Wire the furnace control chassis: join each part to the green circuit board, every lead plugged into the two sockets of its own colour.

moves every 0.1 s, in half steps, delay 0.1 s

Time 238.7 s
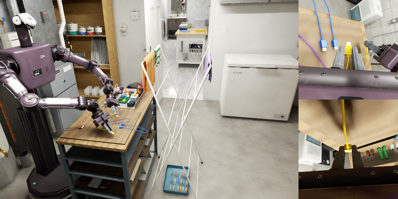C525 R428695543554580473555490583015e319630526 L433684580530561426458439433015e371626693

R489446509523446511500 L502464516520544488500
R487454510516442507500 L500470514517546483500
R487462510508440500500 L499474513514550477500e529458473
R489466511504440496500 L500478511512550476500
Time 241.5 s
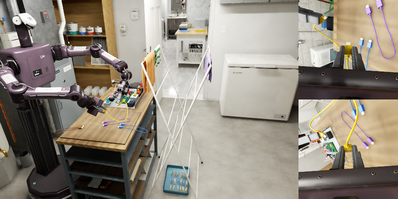C525 R416667565532567567465574443015e319605509 L437667588473574438528568568015e389587670

R490496518481458462500 L496496496484542465500
R490496518481458462500 L497496497483542466500
R492494520481458462500 L497496497483542466500
R492496520480458461500 L499496496483542466500
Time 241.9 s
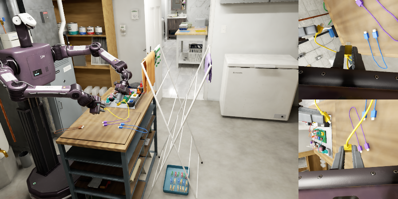C525 R415666570530567567508569428015e319602509 L437666588472573438564562545015e389585670

R490496521478458462500 L497496494483542466500
R490496518480460463500 L497496494481540465500
R490496518480458463500 L497496494481540465500
R492496520480458463500 L499496496481540465500
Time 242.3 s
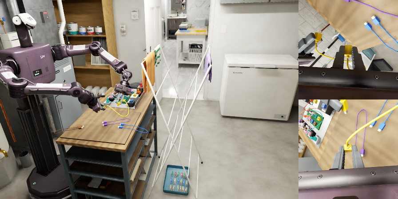C525 R414666574529569567544552427015e320599509 L437666586472573437586548517015e389584669

R493496521480458463500 L497496494481540465500
R492498520480458463500 L496498493481540465500
R490496518478458465500 L496498493483538466500
R492498517481462468500 L496496493484534468500
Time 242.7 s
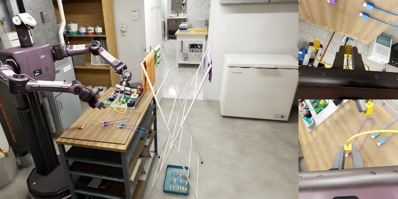C525 R413666578528571565577525441015e322594510 L437666585472571436596523483015e389582668

R494498514484470473500 L497496494487526473500
R493498510489478483500 L499498496491518480500e500516492
R496498504494488492500 L497498497496510490500
L496498501
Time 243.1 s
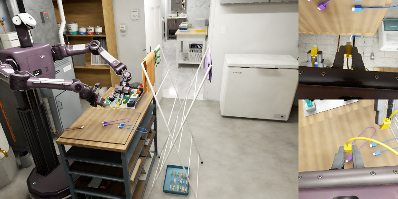C525 R411666581526573563592501461015e324590512 L437665584473571435592500461015e389583668

hold
hold
hold
hold
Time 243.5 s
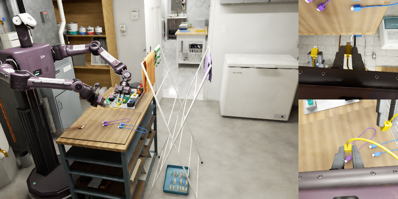C525 R412666581526573563592500461015e324590512 L437666584473571435592500461015e389583668

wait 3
L494496500 B500502500
B499508502
B498517505
R499498507499500499500 B496527508
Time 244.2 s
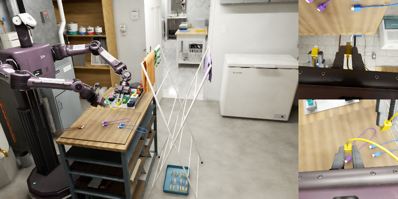C525 R412666583526573563592501461015e325590515 L438665586473571435592500461015e389582673

B495536511
B494543513
B493548514
L497500500 B493552515
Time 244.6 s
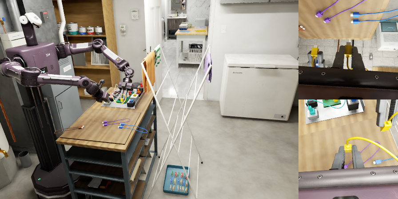C525 R417665601525573564593500464015e332590529 L443665605475571434593500464015e392582688

B492555516
B492558517
B492558517
R489494497 B492556517
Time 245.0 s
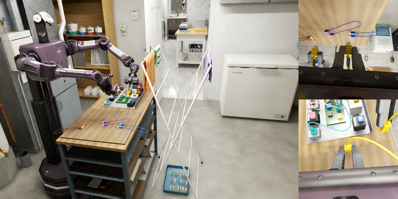C525 R426666632521573565595500469015e342590554 L451666637478571433595500469015e395582717

B492554516
B492550515
B494544513
B495538512
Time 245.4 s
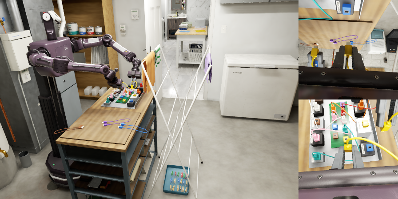C525 R432665666518573566597500474015e354590586 L456666672482571432597500474015e397582752

B496530510
B497522507
B498514504
hold
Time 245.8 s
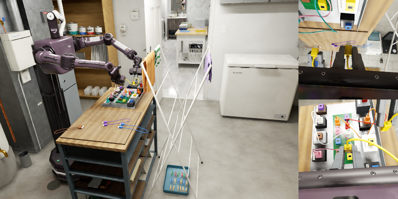C525 R434665682516573566597500477015e358590599 L458665689484571431597500476015e397582764

hold
hold
hold
hold
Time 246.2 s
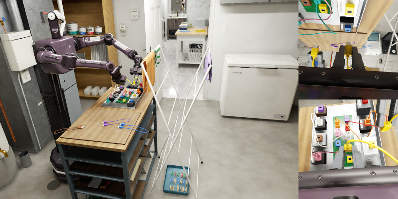C525 R434666682516573566597500477015e358590599 L458665689484571432597500476015e397582764

hold
hold
hold
hold
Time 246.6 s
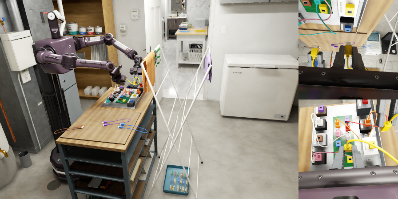C525 R434666683516573566597500477015e358590599 L459666690484571431597500477015e397582765

R497500497
R497516500 L494504497
R500536503 L494512497
R501552504 L496520496
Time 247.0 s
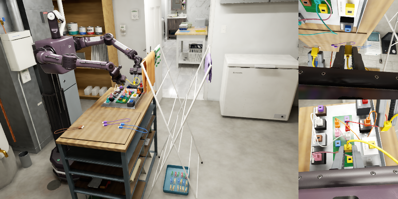C525 R434668683516573566597500477015e359592600 L458667689484571431597500476015e397583764

R503560503501498499500 L496526496
R501564501 L496534496
R500560500501500499500 L494536497
R499546501 L494532497
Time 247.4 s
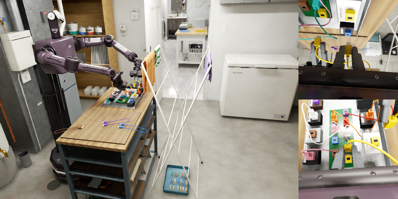C525 R435682684515573567597500478015e360600605 L458673689484571431597500476015e398588762

R497532500 L496524499501498499500
R494516500 L496512499
hold
hold
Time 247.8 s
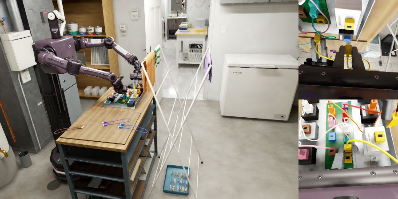C525 R435688684516572567597499477015e361603606 L458678688484571432597500477015e398590761

hold
hold
hold
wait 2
R491492492 L494502500
